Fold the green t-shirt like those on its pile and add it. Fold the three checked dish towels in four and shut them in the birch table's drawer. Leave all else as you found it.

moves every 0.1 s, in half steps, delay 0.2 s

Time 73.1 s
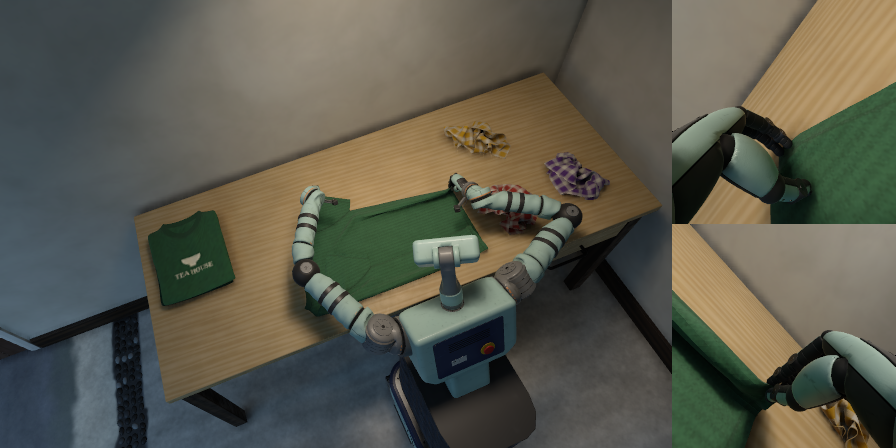C559 R581887509487593535466462586000t512531605i518542606m504541606e668860454 L451896505499600502516502401038t512486605i518435606m503435606e450852407

Li500500499m500501499
hold
Lt501501500
Lt502501500
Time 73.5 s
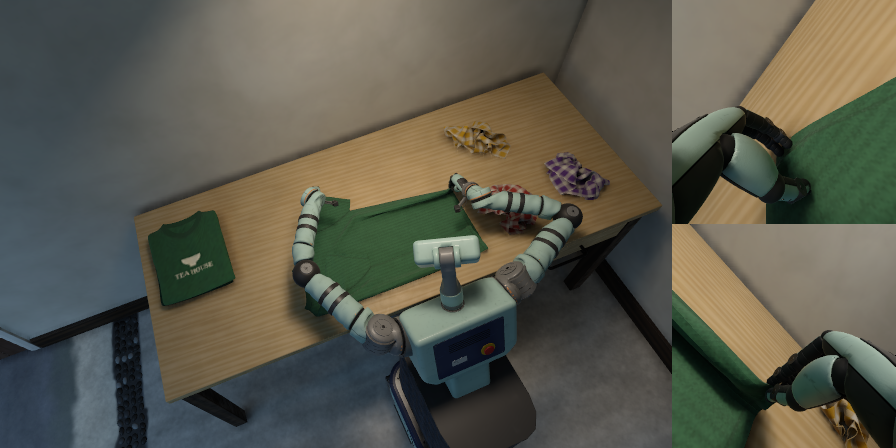C559 R581887509487593535466462586000t512531605i518542606m504541606e668860454 L452897505499600502516502401037t512485605i518435605m503436605e450852407

Lt501498500i500501501m500502501
L500504497t501495500i500504500m500504500
L500504494m500505500e501498501
L500504492t501495500i500505500m500505500
L501504493t501495500i500504500m500505500
L501504493t501496500i500504500m500505500
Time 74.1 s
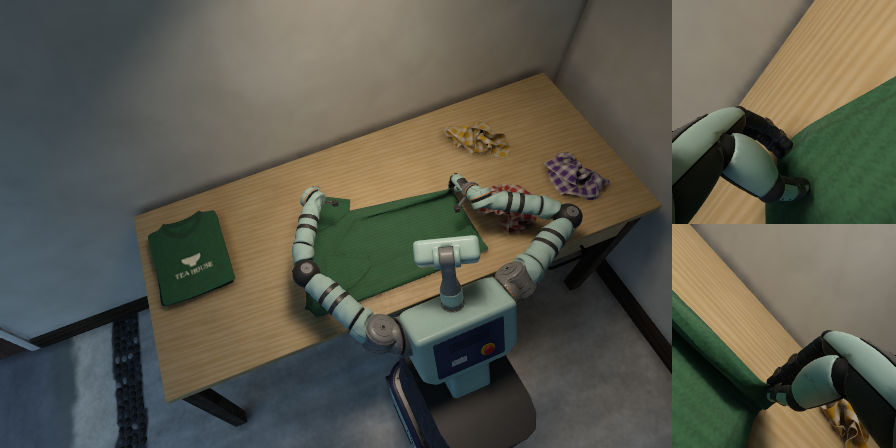C559 R582887509487593535466462586000t512531605i518542606m504541606e668861454 L452897504499600502516502401031t512483604i518438605m503440605e449851406

L500504492t501496500i500505500m500505500
L500504492t501496500i500505500m500505500
L500504492t501496500i500505500m500505500
L500504492t501496500i500505500m500505500
